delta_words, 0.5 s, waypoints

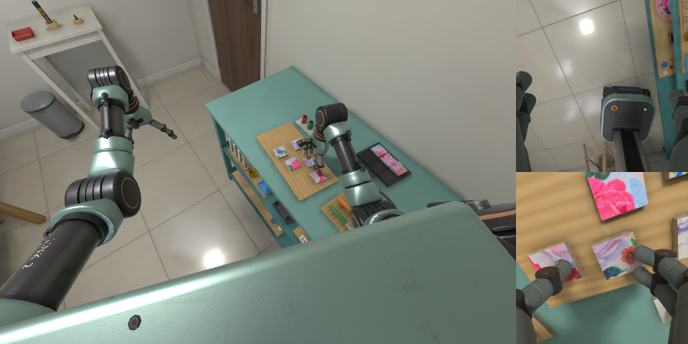R 216 665 437, 0 100 1, -20 -1 98, 60, tips 0 -39 146, 12 38 147, -12 38 147. L -380 566 456, 0 100 0, 97 0 25, 126, tips 0 75 145, 12 -74 147, -12 -74 147. Base. Camera 727, 0 87 50, 100 0 0

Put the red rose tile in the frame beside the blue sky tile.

R left 69 down 12 away 2 ccw 14 open 1t500500500i500500500m500500500 L right 0 B500500500
